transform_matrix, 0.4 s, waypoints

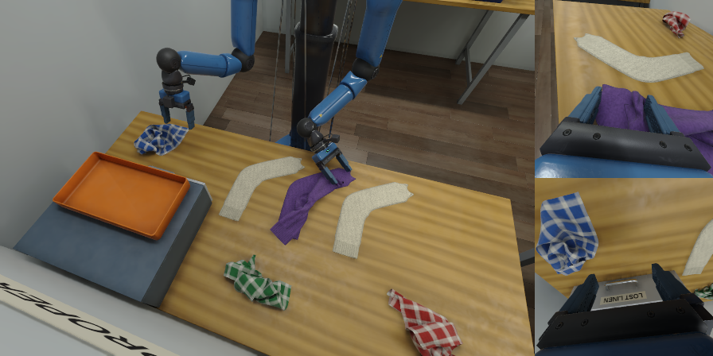R 452 -377 174, 31 0 -95, 0 100 0, 94. L 398 253 27, 41 76 -50, 88 -48 0, 75. Base. Camera 1004 201 885, -50 -21 -84, -33 94 -4
right matrix: -0.950 -0.002 0.312 0.452 -0.003 1.000 -0.003 -0.377 -0.312 -0.003 -0.950 0.174; gripper: 0.094
left matrix: 0.241 0.878 0.413 0.398 0.438 -0.478 0.761 0.253 0.866 -0.002 -0.500 0.027; gripper: 0.075
base: 0.000 0.000 0.000

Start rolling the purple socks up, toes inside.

right matrix: -0.950 -0.002 0.312 0.452 -0.003 1.000 -0.003 -0.377 -0.312 -0.004 -0.950 0.174
left matrix: 0.241 0.878 0.414 0.398 0.439 -0.479 0.760 0.253 0.866 -0.002 -0.501 0.019
